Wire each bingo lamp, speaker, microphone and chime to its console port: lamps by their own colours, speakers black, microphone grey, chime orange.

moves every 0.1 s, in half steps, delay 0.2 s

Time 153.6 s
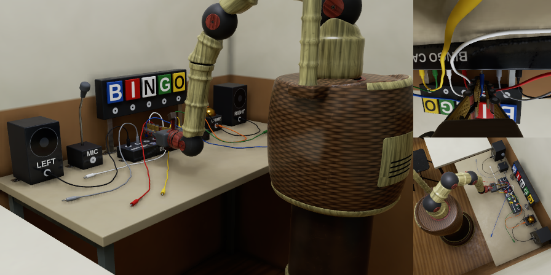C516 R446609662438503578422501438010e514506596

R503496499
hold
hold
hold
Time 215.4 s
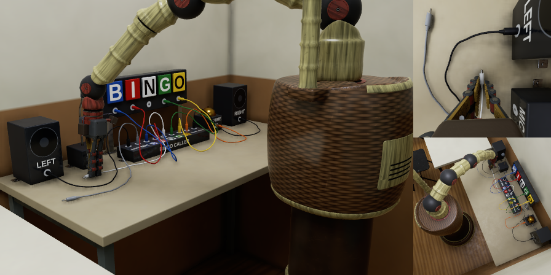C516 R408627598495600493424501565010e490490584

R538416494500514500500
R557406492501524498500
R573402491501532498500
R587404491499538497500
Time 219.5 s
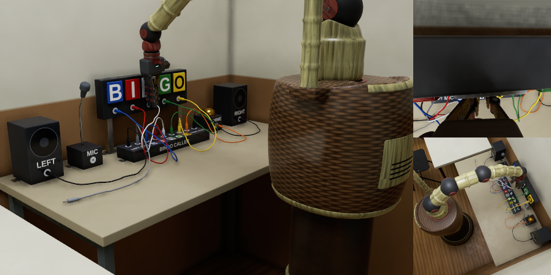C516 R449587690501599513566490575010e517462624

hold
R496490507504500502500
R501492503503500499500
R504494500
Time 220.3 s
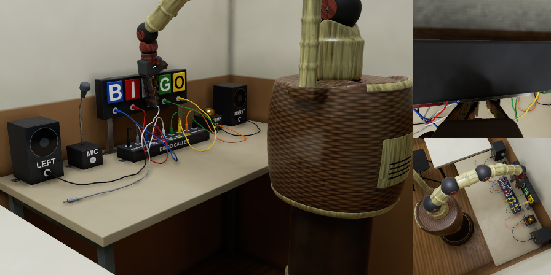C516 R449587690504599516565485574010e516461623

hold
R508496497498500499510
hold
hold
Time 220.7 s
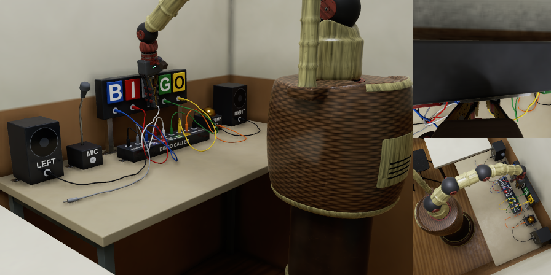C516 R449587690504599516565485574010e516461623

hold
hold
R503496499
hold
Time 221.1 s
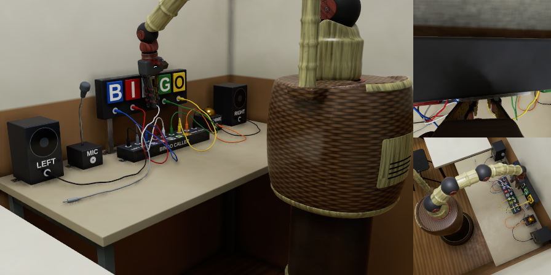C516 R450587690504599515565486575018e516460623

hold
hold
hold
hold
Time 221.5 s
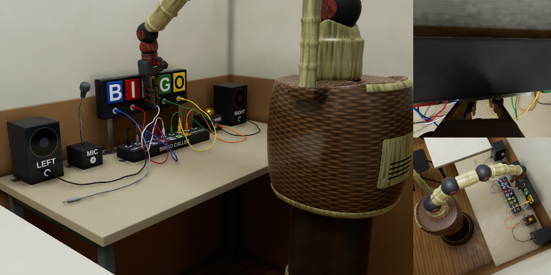C516 R450587690504599515565486575020e516461623

R506488496
R509480491
R519468480500496500500
R533462465500492500500
R549456446499486502500
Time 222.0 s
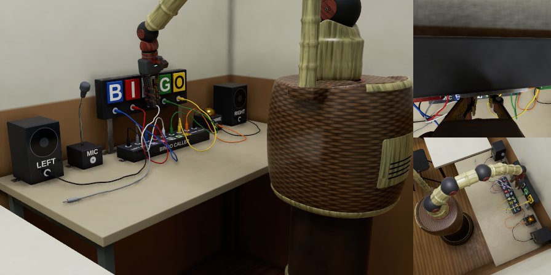C516 R450586689504599515565486575020e517459622

R558460426497480501500
R548472410496474500500
R529488399496472500500
R498506390496470500500
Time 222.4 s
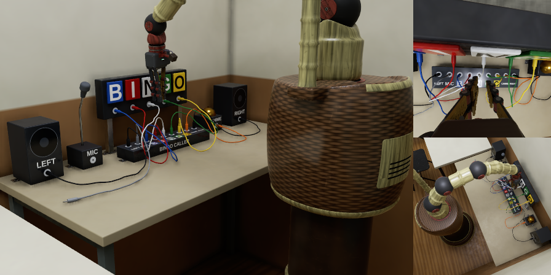C516 R459578678502599515558486581020e523445615

R469518385496470500500
R450524380496470500500
R444526377495470502500
R444526377495470502500
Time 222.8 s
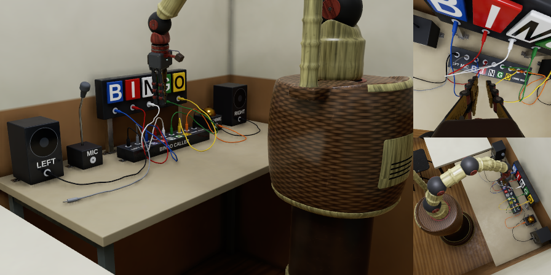C516 R459579656498599513539489591020e524437605

R443526379495470502500
R441526378495470502500
R441526378494470504500
R441526378494470504500
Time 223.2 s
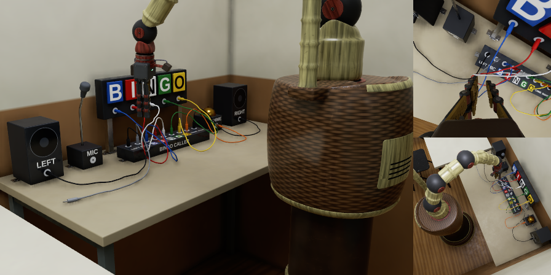C516 R447585631496599510519491598020e517440594

R441526380495470502500
R440526377495470502500
R440526377494470504500
R441526378494470504500
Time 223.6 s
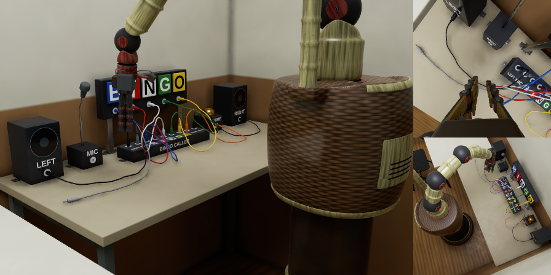C516 R434591605493600506497494600020e509445583

R441524380496470505500
R441526378496470505500
R441528378494470504500
R443534383495470502500
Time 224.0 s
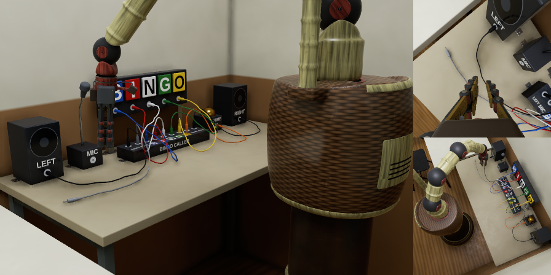C516 R421598580491600501476497597020e501453571

R446542391495472502500
R456546407496474505500
R466544428496478505500
R478532454496486503500
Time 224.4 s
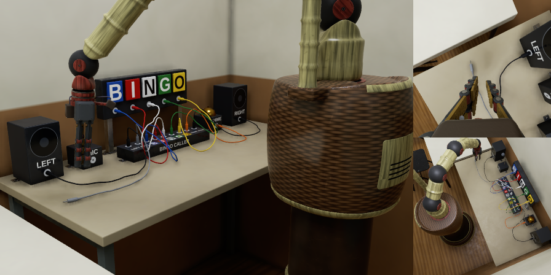C516 R409606555491600497456499590020e494465559

R486520473496492503500
R495508488
hold
Re497526501
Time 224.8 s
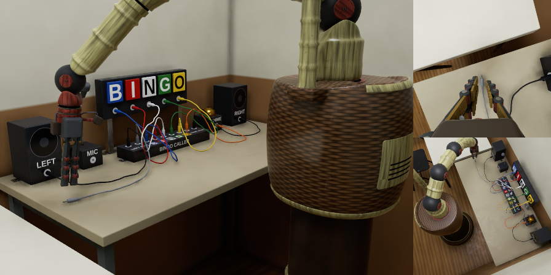C516 R404613544491599494446500584020e490475554

hold
hold
hold
hold
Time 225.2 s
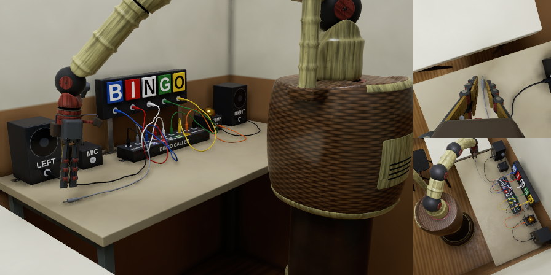C516 R403614543490599493445500584020e490476553

hold
R504494502
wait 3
R513508506502500496500
R521522512504502495500
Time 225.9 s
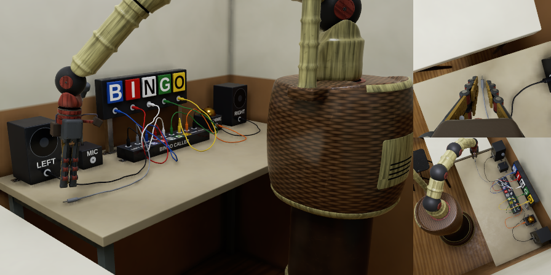C516 R403614544490599493445500584020e490476554

R527538518506502492500
R527544518506504492500
R519544511
R509536504
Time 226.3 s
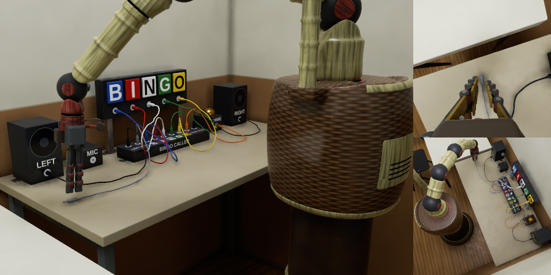C516 R407620546495600496446500584020e490479554

R504524500
R504516500
R503506499
R503506499500500500480
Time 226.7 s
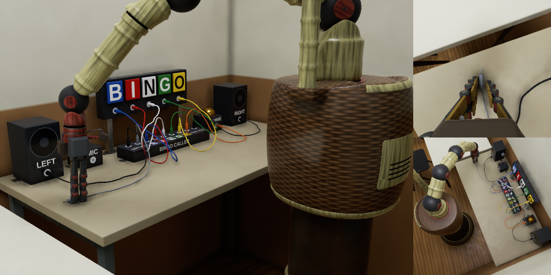C516 R408627547496600497447500585020e488485554

hold
hold
hold
hold
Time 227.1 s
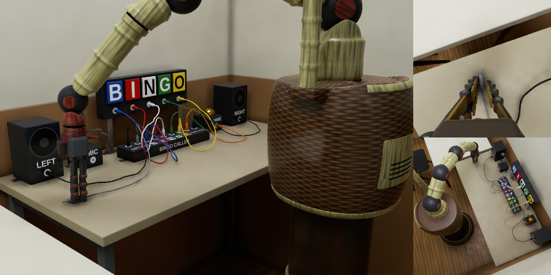C516 R408627547497600497447501585020e488486554

hold
hold
hold
hold
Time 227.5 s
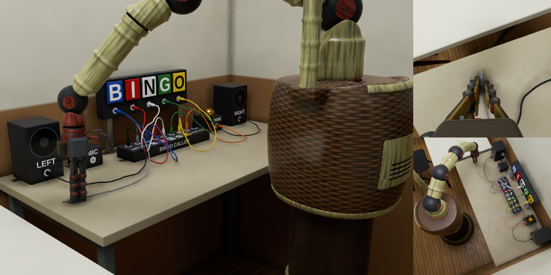C516 R409628547497600497447501585010e488487554

hold
R504494502
R503482504
R506462510499504502500
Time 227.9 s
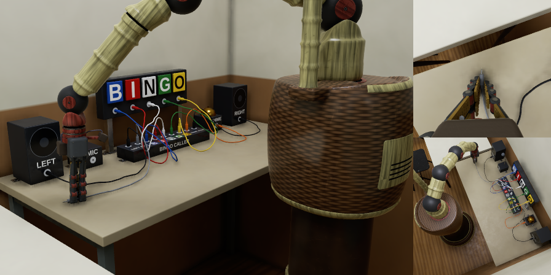C516 R408628547497600497448501585010e488487554

R509442518497510501500
R517432539493524501500
R525434563488538501500
R531446591482554500500
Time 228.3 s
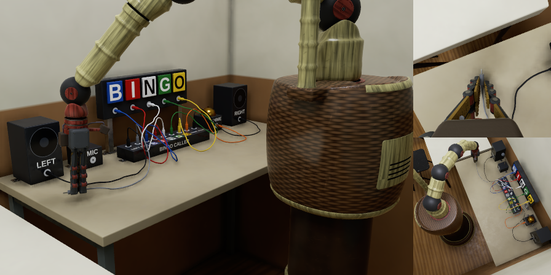C516 R409620550495600496452501588010e490480555

R532460611478566500500
R534480623476574499500
R527496627478576500500
R520516628478576500500
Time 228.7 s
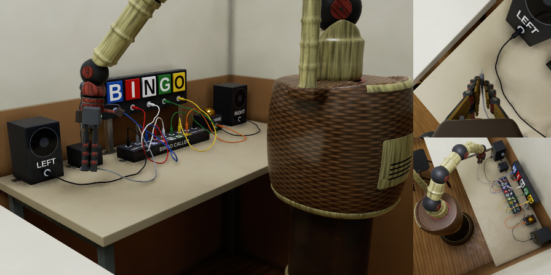C516 R415611570490598486491514599010e494467569

R512528626479574501500
R504536615481564502500
R494536599486552502500
R487528578490538502500
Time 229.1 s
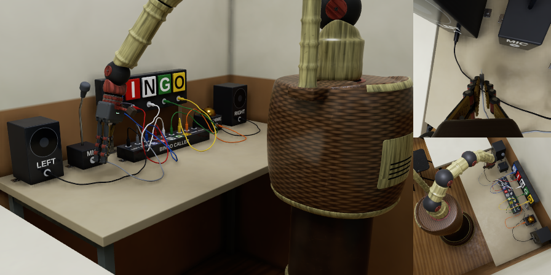C516 R418615596481595477542529586010e498469588

R484522557495524502500
R484512532
R490504515
R496496505502500501500
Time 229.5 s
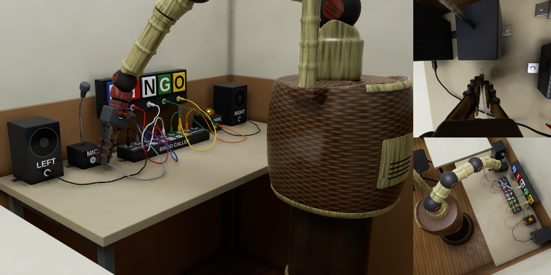C516 R415622611474594476561535571010e499478599

hold
hold
hold
hold
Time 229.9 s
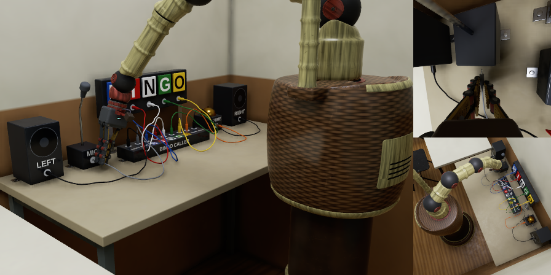C516 R413622613474594477561535571010e499480600

hold
R503498499
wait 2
R503494499
hold
